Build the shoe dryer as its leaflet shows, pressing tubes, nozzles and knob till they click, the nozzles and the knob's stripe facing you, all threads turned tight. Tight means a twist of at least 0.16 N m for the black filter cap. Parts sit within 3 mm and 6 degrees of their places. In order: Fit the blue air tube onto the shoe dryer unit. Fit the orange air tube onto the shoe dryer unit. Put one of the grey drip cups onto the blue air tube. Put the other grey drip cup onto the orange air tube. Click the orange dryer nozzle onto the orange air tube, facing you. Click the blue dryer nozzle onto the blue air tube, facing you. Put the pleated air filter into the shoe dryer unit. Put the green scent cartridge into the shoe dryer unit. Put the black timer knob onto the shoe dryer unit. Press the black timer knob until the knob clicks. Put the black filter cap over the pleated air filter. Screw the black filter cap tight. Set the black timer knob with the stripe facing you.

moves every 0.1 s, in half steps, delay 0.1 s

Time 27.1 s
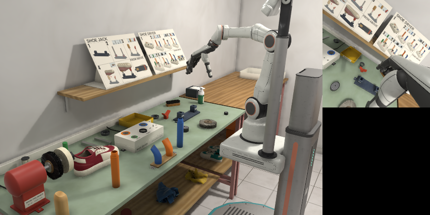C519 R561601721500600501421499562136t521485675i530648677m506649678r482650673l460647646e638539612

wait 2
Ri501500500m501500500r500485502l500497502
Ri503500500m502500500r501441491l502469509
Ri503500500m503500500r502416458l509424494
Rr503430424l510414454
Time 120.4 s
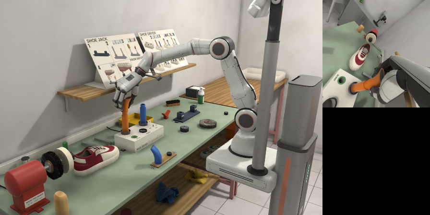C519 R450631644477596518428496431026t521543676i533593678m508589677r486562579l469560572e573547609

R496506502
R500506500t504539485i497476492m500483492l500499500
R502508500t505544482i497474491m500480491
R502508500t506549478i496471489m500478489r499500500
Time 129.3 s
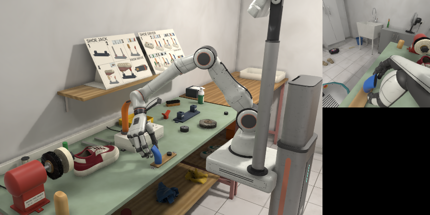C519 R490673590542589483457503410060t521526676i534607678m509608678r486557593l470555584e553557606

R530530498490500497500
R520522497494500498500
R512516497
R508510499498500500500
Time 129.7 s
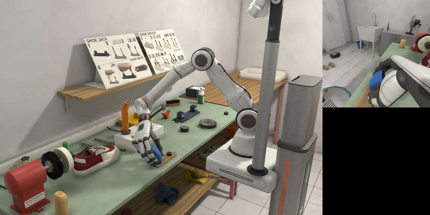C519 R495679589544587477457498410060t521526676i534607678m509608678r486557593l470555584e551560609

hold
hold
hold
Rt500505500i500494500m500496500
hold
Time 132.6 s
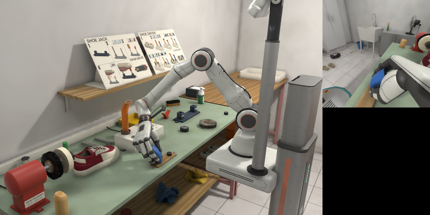C519 R496679588544587476457497410028t522543676i534592678m509592677r486559582l469559574e551560609

R502456504i498489497r499502498l500501499
R501458510500510500500
R501466518502520498500
R500472526502528498500
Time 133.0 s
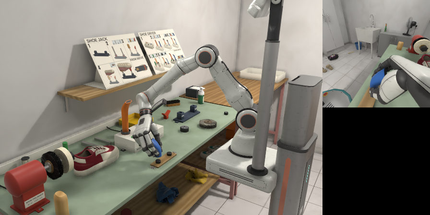C519 R495671590543587474452498413028t522543676i533592677m509592677r486560580l469560572e556556608

R498476532502534498500
R498478534502536498500
R498482534502538498500
R498484534502538498500
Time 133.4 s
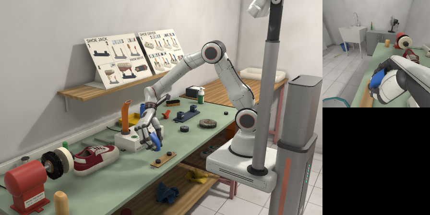C519 R494666596536586465431500428028t522542676i533592677m509592677r485560579l469560572e563552610

R500484534504538498500
R500484534504538498500
R500486534504536498500
R498486534502536498500
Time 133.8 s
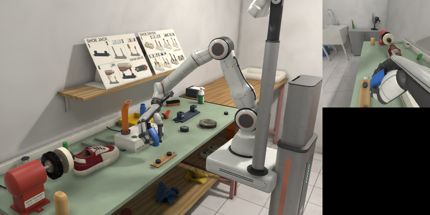C519 R493663603527586457413503451028t522542676i533592677m509592677r485560579l469560572e572547609

R498486532502538498500
R498486532504538498500
R500486532504536498500
R500484532504536496500
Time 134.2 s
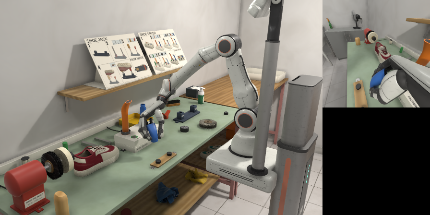C519 R491660611515586452403505478028t522542676i533592677m509592677r485560579l469560572e580544607

R498484532504538496500
R498484530504538498500
R498484530504536498500
R498482530504536498500
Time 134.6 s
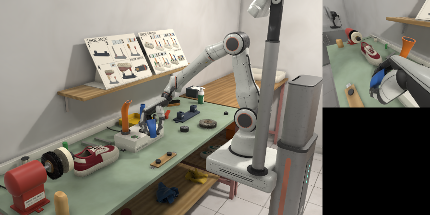C519 R490657618503587451401508507028t522542676i533592677m509592677r485560579l469560572e588541603

R498480530504538498500
R498480530504538498500
R498480528504536496500
R498478528504536496500
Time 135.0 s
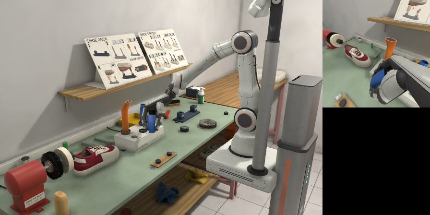C519 R488653625490588453407509536028t522542676i533592677m509592677r485560579l469560572e595539598

R498478528504536498500
R498480528504538498500
R498478526504538496500
R498480524504534496500
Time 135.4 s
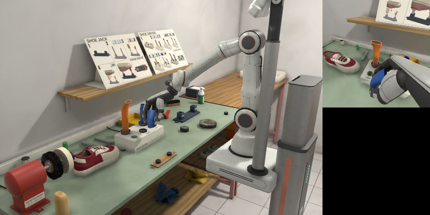C519 R487649631479589459422510561028t522542676i533592677m509592677r485560579l469560572e602538592

R499482522504530498500
R499484520504530498500
R499484518504528498500
R497484518504526498500
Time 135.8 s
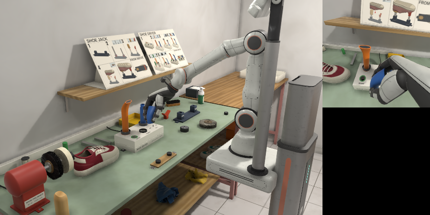C519 R486645637471590466439509579028t522542676i533592677m509592677r485560579l469560572e607538589

R499484518504526498500
R499484518504526498500
R499486518504528498500
R499486520504530498500
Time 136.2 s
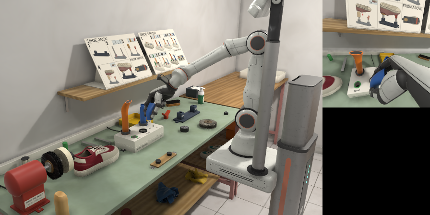C519 R485641641465590475456508590028t522542676i533592677m509592677r485560579l469560572e609538588

R501484522504534498500
R500484524506536500500
R498484524506538500500
R496484524506538500500
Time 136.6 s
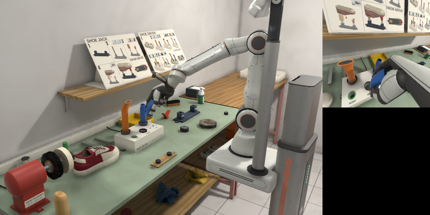C519 R485638646459590487481506598028t522542676i533592677m509592677r485560579l469560572e609538588

R496484524506538498500
R498484524506538498500
R497486522506538500500
R496486524506538500500
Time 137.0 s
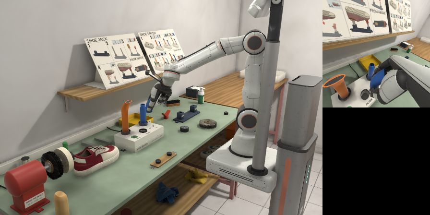C519 R484635652457590502510503599028t522542676i533592677m509592677r485560579l469560572e604538590

R496486524506538500500
R494488524506538500500
R494490526506538498500
R492490528504538498500
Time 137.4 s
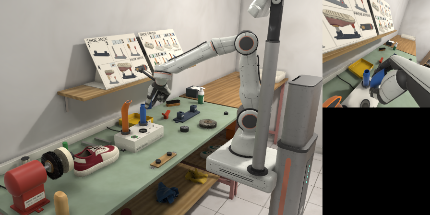C519 R483632658459589518538499593028t522542676i533592677m509592677r485560579l469560572e595538592

R492488528504538500500t501520494m500491497r500501500
R492490528504536500500
R492492528504534502500
R492492524504528502500
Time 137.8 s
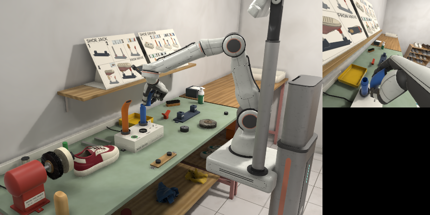C519 R481630665465589531562497578028t521543676i533592677m509592678r486561580l469560572e583541595

R495494516504520500500
R499496510502512500500
hold
hold
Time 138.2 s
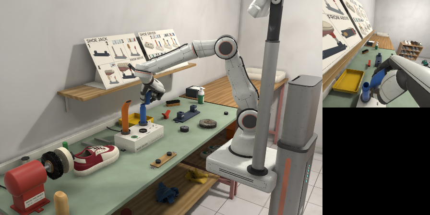C519 R480629668469588537572496569028t521543676i533592677m509592678r486561580l469560572e575544597

R502498500
hold
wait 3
R496498506t503525492i498487496m500487495
R487498513t505541484i497479493m499479491r500500501l501499501
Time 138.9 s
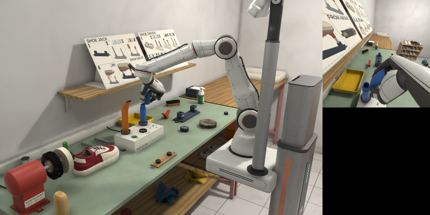C519 R480629668469588537572496569028t521543676i533592677m509592678r486561580l469560572e574544597

R479500521t506549478i497474491m499475489
R474502524t507550478i497473491m499475489r500500499l501500500
R481508521502502502500t507549477i496473490
R489510513m498474488
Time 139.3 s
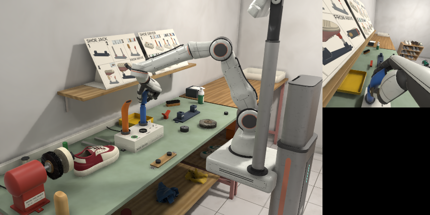C519 R474629673470588537572496569027t521544676i535591678m510592677r486561580l469559573e570546599

R497508508t507550477
R504508506500500500500
R506508504
R504506504
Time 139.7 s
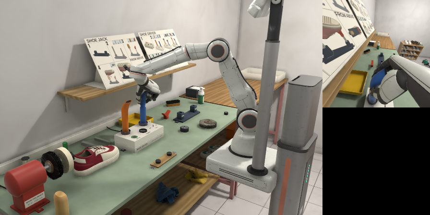C519 R473632675470588537573496568026t521544676i534592678m509592677r486561580l469560572e567548600

R504506500
R502508500
R502506500
R502500500
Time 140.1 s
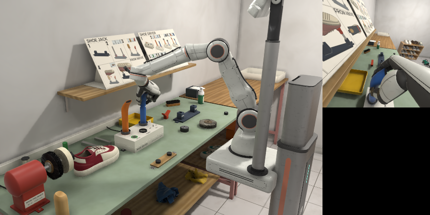C519 R474634675470588537573496569026t521544676i534592678m509591677r486561579l469560572e567548600

hold
hold
R502510500
R502520500
R504528500
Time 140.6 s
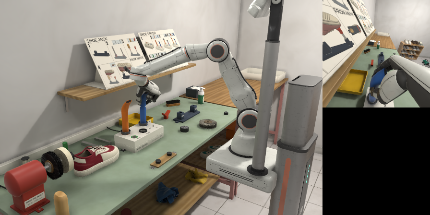C519 R474634675470588537573496569026t521544676i534592678m509591677r486561579l469560572e566548600

R504530500
R504534500
R502534500
R504534500
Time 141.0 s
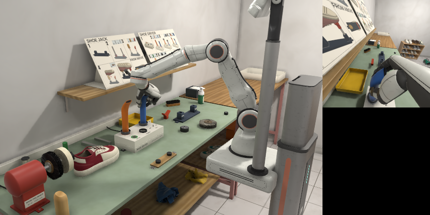C519 R474637675469587538573496569026t522544676i534592678m509591677r486561579l469560572e566548600

hold
Ri496474491
hold
R502530502
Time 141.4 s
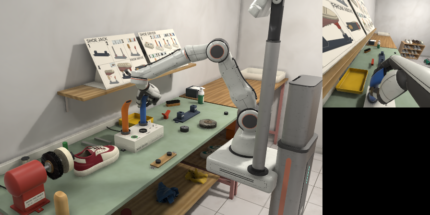C519 R474638675468587538572496569026t524544676i535592678m509591677r486561579l469560572e566548600

R502514502
R502500502t503539485i496480494m499481493
R502498502t501514496i499493498m499493498
Rt501500500i500501500m500500499
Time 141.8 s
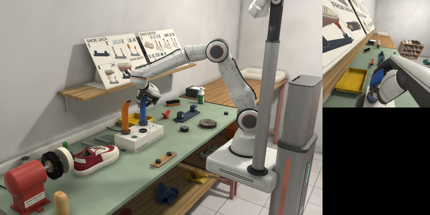C519 R474637675470588537573496569027t523543676i535592678m509591677r486561579l469560572e566548600

R504498500t501499500m500501500
Rt501499500i500502500m500502500
Rt500499500i500502500m500502500
Rt500494500i500505500m500506500r500499502l500499502
Rt499487500i499511500m500512500r500496504l500500504
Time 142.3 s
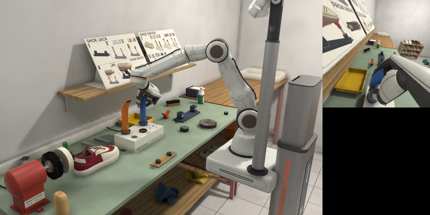C519 R474637675470588537573496569033t524540676i535595678m509594677r486561579l469560572e566548600

Rt498487500m500511501r500497508l501497507
Rt498493500i499506500m500506501r500499506l500498504
Rr500500504l501497507
Rr500500503l501499506
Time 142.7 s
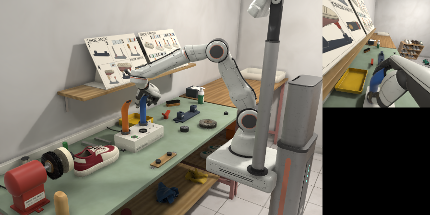C519 R474637675470588537573496569057t522527676i534605678m509605678r486557587l469557579e566548600

Rr500500503l501499504
R510494495r500500503l501500502
R521492489r500500503
R540506479r500500503
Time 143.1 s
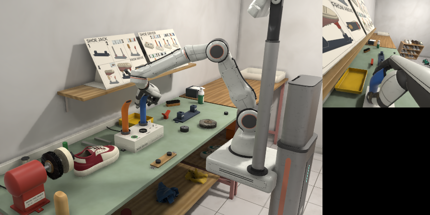C519 R475637674470588537573496569057t521527676i534605678m509605678r486557591l470555584e566548600

R558528472
R570550469
R574562467
R574568465498498502500
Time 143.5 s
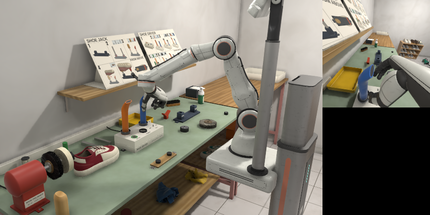C519 R485643669469587537573496569057t521527676i534605678m509605678r486557593l470555585e574544597

R574570467
R572568467498498500500
R570568467498498502500
R562554468498496502500
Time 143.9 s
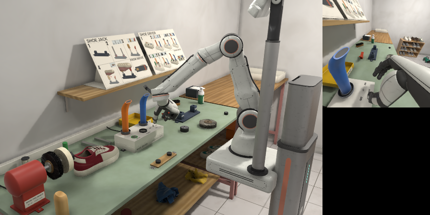C519 R501659661467587536571498570057t521527676i534605678m509605678r486557593l470555585e580542595

R552538471498496502500
R530508478498494504500
R509482485496492504500
R487450491496492504500
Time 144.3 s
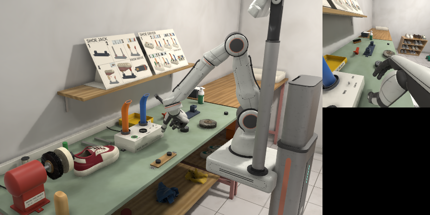C519 R511667655463586535569500573057t521527676i534605678m509605678r486557593l470555585e586540593

R468428496498492504500
R456414501498492502500
R452408505498492502500
R449406507500492502500
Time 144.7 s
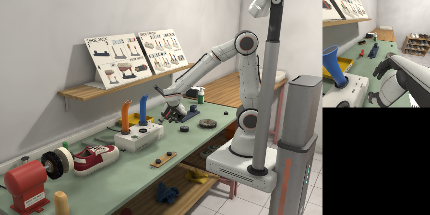C519 R505653653459586531564504577057t521527676i534605678m509605678r486557593l470555585e595538591

R449408507500492502500
R447410507500494502500
R447410507502496500500
R452420503502496496500
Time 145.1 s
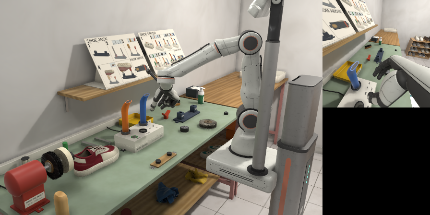C519 R494632654456586528560505580057t521527676i534605678m509605678r486557593l470555585e599538591

R460434501505498492500
R474458498505500492500
R488482497504502494500
hold
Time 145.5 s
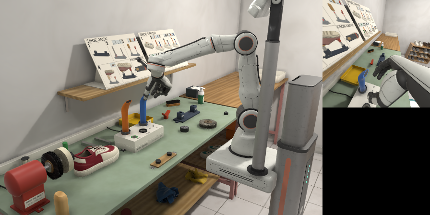C519 R485618654461587529559500581057t521527676i534605678m509605678r486557593l470555585e593539591

R500498500502500500500
hold
hold
hold
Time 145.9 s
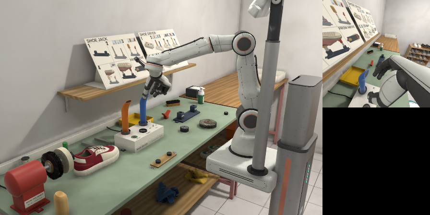C519 R485617654462587530559498581057t521527676i534605678m509605678r486557593l470555585e592539591

B500504500
B500510500
B499518500
B499525500
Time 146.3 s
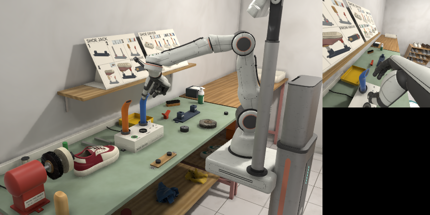C519 R483617652462587530559498581057t521527676i534605678m509605678r486557593l470555585e591539590

B498532500
B498539500
B498545500
B498550500
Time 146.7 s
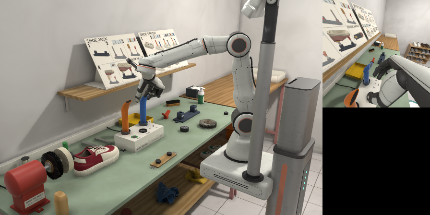C519 R474617640462587530559498581057t521527676i534605678m509605678r486557593l470555585e583539579

B498555500
B497559499
B497563499
B497566500
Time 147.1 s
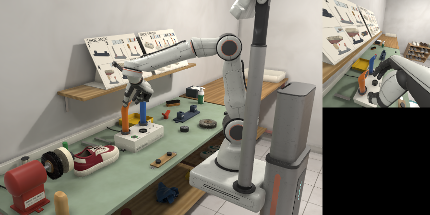C519 R460618620462587530559498581057t521527676i534605678m509605678r486557593l470555585e569539559

B497568500
B496570500
B496571500
B497571500
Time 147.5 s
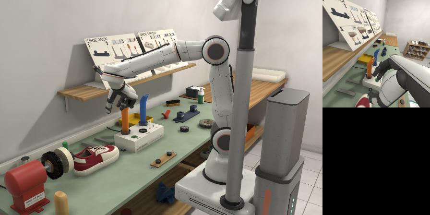C519 R442618595462587530559498581057t521527676i534605678m509605678r486557593l470555585e551539535

B497570500
B497569500
B497567499
B497563499
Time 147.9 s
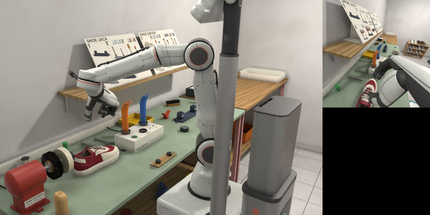C519 R424617570462587530559498581057t521527676i534605678m509605678r486557593l470555585e533539510

B497559500
B498556500
B498550500
B498545500
